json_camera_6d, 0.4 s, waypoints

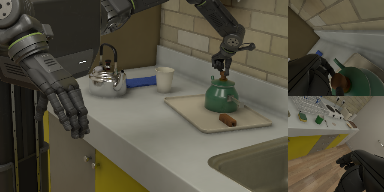R -138 44 778, -4 95 32, 84 20 -50, 81, tips 13 -10 103, 18 89 104, 3 90 105, -11 90 102, -24 88 86. L 310 -83 1839, -3 95 32, 25 32 -91, 13, tips 14 -21 90, 14 -57 91, 6 -36 54, -8 -35 49, -18 -34 44. Base. Camera 626, 4 -95 -31
{"right": {"position": [-0.138, 0.044, 0.778], "rotation": [0.541, -0.248, 0.803, 0.840, 0.200, -0.504], "gripper": 0.081, "thumb": [0.013, -0.010, 0.103], "index": [0.018, 0.089, 0.104], "middle": [0.003, 0.090, 0.105], "ring": [-0.011, 0.090, 0.102], "little": [-0.024, 0.088, 0.086]}, "left": {"position": [0.310, -0.083, 1.839], "rotation": [0.967, -0.053, 0.250, 0.253, 0.319, -0.913], "gripper": 0.013, "thumb": [0.014, -0.021, 0.090], "index": [0.014, -0.057, 0.091], "middle": [0.006, -0.036, 0.054], "ring": [-0.008, -0.035, 0.049], "little": [-0.018, -0.034, 0.044]}, "base": [0.000, 0.000, 0.000]}

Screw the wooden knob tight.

{"right": {"position": [-0.138, 0.043, 0.779], "rotation": [0.542, -0.246, 0.804, 0.840, 0.200, -0.505], "gripper": 0.081, "thumb": [0.013, -0.010, 0.103], "index": [0.018, 0.089, 0.104], "middle": [0.003, 0.090, 0.105], "ring": [-0.011, 0.090, 0.102], "little": [-0.024, 0.088, 0.086]}, "left": {"position": [0.310, -0.080, 1.842], "rotation": [0.842, 0.194, -0.503, -0.539, 0.253, -0.803], "gripper": 0.000, "thumb": [0.016, -0.036, 0.084], "index": [0.017, -0.042, 0.084], "middle": [0.006, -0.036, 0.054], "ring": [-0.008, -0.035, 0.048], "little": [-0.018, -0.034, 0.044]}, "base": [0.001, 0.000, -0.001]}
